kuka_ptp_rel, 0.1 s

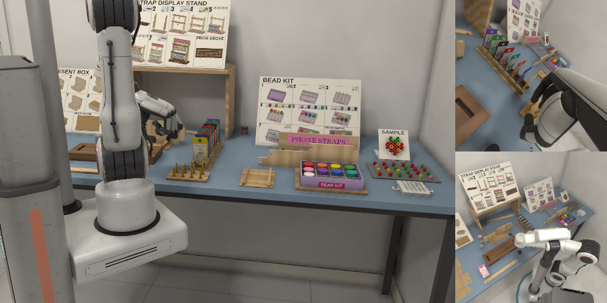R joints -74 -15 136 -66 84 94, 292 266 108, 5 -1 -100, 90 -43 5, 16, tips 24 40 155, 24 93 157, 9 62 106, -14 57 93, -30 55 84. Torso joints 401. Base. Camera -269 -929 543, 54 77 -34, 82 -57 1

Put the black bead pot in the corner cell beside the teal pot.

PTP_REL {A1 -3.44, A2 2.81, A3 -1.72, A4 0.38, A5 2.04, A6 2.99}
